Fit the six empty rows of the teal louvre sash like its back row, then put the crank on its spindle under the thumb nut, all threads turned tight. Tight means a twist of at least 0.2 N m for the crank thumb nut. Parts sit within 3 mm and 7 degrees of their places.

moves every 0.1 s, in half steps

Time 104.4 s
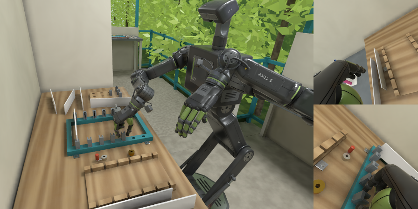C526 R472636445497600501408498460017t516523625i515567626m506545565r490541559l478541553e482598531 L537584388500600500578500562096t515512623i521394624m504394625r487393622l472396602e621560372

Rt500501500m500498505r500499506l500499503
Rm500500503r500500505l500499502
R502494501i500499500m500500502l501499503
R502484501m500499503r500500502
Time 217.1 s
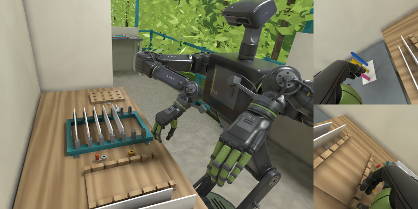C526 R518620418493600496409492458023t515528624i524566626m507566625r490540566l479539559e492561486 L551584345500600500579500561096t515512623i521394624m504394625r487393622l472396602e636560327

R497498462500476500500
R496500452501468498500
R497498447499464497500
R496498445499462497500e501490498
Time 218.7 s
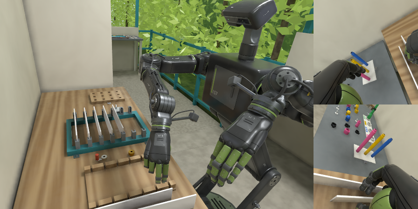C526 R516621368500600499497499400023t515528624i524566626m507566625r490540566l479539559e498560469 L551584345500600500579500561096t515512623i521394624m504394625r487393622l472396602e636560327

R495502446500462500500e526552455
R496512452500462500500
R499520456499464502500
R498526467499470502500
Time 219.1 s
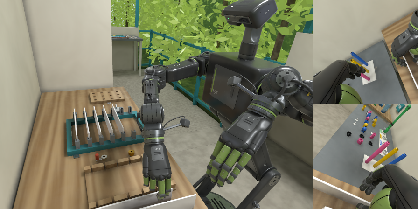C526 R516624357501600500524500403023t515528624i524566626m507566625r490540566l479539559e505570458 L551584345500600500579500561096t515512623i521394624m504394625r487393622l472396602e636560327

R498528477501476503500
R498524489499486502500
R501514496499492502500
R500506500
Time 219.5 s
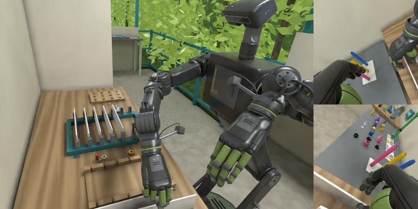C526 R516628354500600500534500406023t515528624i524566626m507566625r490540566l479539559e510575452 L551584345500600500579500561096t515512623i521394624m504394625r487393622l472396602e636560327

hold
hold
R504504505
R508510506
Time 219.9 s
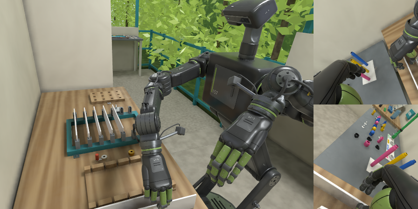C526 R516629354500600500534500406023t515528624i524566626m507566625r490540566l479539559e510575452 L551584345500600500579500561096t515512623i521394624m504394625r487393622l472396602e636560327

R511518505
R509522504
R507522504
R502520504
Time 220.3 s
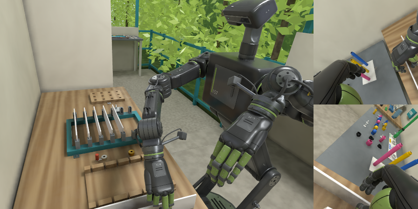C526 R518634355500600500534500406023t515528624i524566626m507566625r490540566l479539559e511578452 L551584345500600500579500561096t515512623i521394624m504394625r487393622l472396602e636560327

R501518503
R502516501
R501512503
R501508503
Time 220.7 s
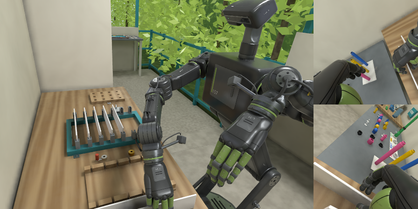C526 R518637355500600500534500406023t515528624i524566626m507566625r490540566l479539559e511580452 L551584345500600500579500561096t515512623i521394624m504394625r487393622l472396602e636560327

hold
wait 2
Rt500505500i500493499m500495500
hold
Rt500505500i500494500m500495500
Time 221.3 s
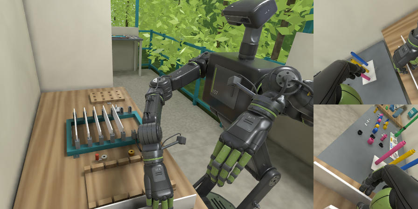C526 R518638355500600500534500406015t515531624i524561625m507563625r490540566l479539559e512581452 L551584345500600500579500561096t515512623i521394624m504394625r487393622l472396602e636560327

Rt500504500i500496500m500495500
Rt500504500i500496500m500495500
Rt500504500i500495500m500495500
Rt500504500i500495500m500495500
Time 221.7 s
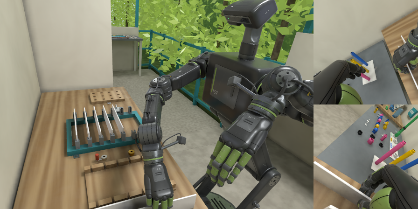C526 R518638355500600500534500406005t515536624i524556625m507557625r490540566l479539559e512581452 L551584345500600500579500561096t515512623i521394624m504394625r487393622l472396602e636560327

Rt500505500i500495500m500495500
Rt500501500i500499500m500499500
Rt501506498i499497499m499498499r500500499
Rt501512495i498495497m499496497r500500497l500500498
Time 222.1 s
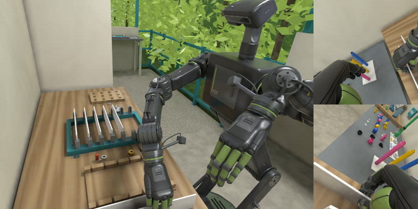C526 R518638355500600500534500406002t515537625i524554626m507554626r490540566l479539559e511581452 L551584345500600500579500561096t515512623i521394624m504394625r487393622l472396602e636560327

Rt502515494i498493497m499494496l501500497
R499496502r500500497
R501488503i499492497m500493497r500500497l501501497
R502470501r500500497
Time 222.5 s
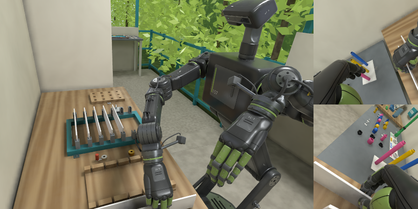C526 R518637355500600500534500406000t515539624i524554625m506554625r490540562l479539556e511580452 L551584345500600500579500561096t515512623i521394624m504394625r487393622l472396602e636560327

R502452501t501513496i498492497r500500497l500500498
R501432503r500500497l500500498
R498416506
R496414517498504499500r500501498l500501498
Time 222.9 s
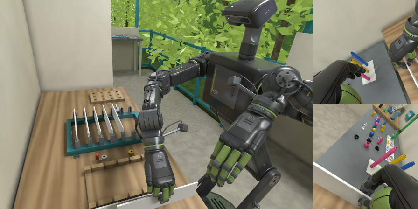C526 R517623355499600500534500406000t515538624i524553625m507554625r490540559l479540553e509573453 L551584345500600500579500561096t515512623i521394624m504394625r487393622l472396602e636560327

R492426533498510499500e465454534
R482446555501518498500
R475466577501526498500r500501498l500501499
R469484593500532500500
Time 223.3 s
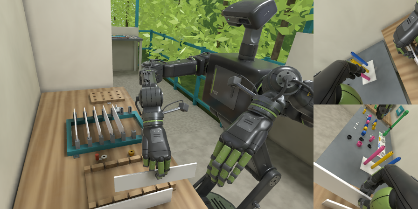C526 R513612366500600500521500402000t515538624i524553625m507554625r490541557l478541552e499565466 L551584345500600500579500561096t515512623i521394624m504394625r487393622l472396602e636560327

R467494603500536500500
R466498607501538498500t502514495r499502499e465474602
R466498607501536498500e474476603
R466498607503536499500e482484601
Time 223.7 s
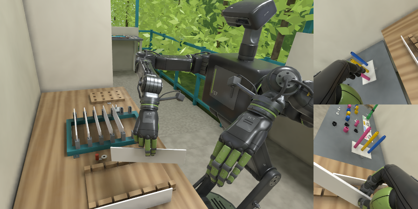C526 R505611388500600499494499400000t515538624i524553625m507554625r490543556l478542551e491560489 L551584345500600500579500561096t515512623i521394624m504394625r487393622l472396602e636560327

R466498607503538499500e490490601
R466502607501538498500e497494597
R465500606501536498500e505490597
R465498606503536499500
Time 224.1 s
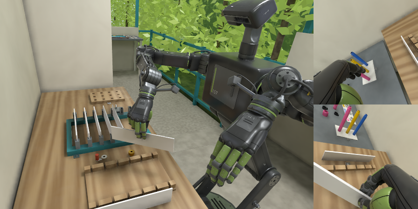C526 R497611412500600499466499406000t515538624i524553625m507554625r490543556l478542551e490558512 L551584345500600500579500561096t515512623i521394624m504394625r487393622l472396602e636560327

R465498606503536499500
R466498605502536501500
R465500606500538500500
R465500606501538498500
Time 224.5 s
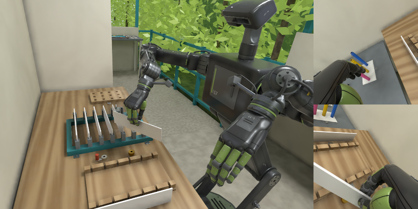C526 R488611435500600499441499420000t515538624i524553625m507554625r490543556l478542551e495559533 L551584345500600500579500561096t515512623i521394624m504394625r487393622l472396602e636560327

R465500606503536499500e540498580
R466500605503536499500e545498581
R466498605500536500500e551504575
R467502603500536500500e552504566
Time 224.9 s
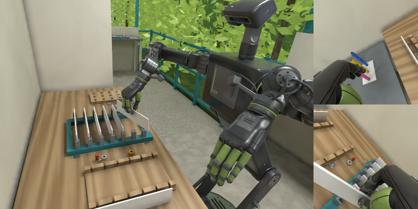C526 R480611457500600499421500439000t515538624i524553625m507554625r490543556l478542551e505560551 L551584345500600500579500561096t515512623i521394624m504394625r487393622l472396602e636560327

R469508597503534499500
R472514580503528499500
R480520559500520500500
R489522538500514500500
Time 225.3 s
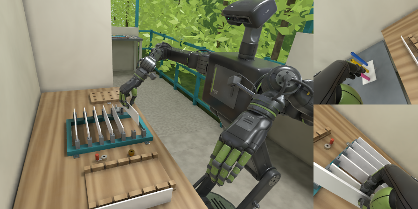C526 R474614475500600499410500457000t515538624i524553625m507554625r490543556l478542551e515561562 L551584345500600500579500561096t515512623i521394624m504394625r487393622l472396602e636560327

R495520518
R498514506502502501500
hold
hold
